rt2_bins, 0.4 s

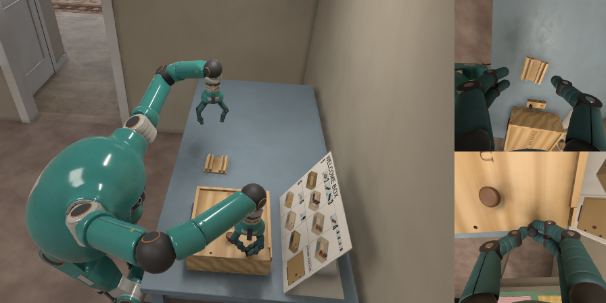R 558 -167 132, 0 1 -100, 100 6 0, 4, tips 0 -11 144, 12 11 146, -12 10 146. L 351 404 209, -1 0 -100, 97 26 -1, 69, tips 0 44 146, 12 -42 147, -12 -42 147. Base. Camera 555 -870 1090, -8 77 -63, 99 13 4

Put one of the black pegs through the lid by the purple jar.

0 128 128 122 128 128 128 255 128 128 128 128 128 128 128 128 128 128 128 128 128 128 128 115 128 128 128 128 128 128 128 128 128 128 128 128
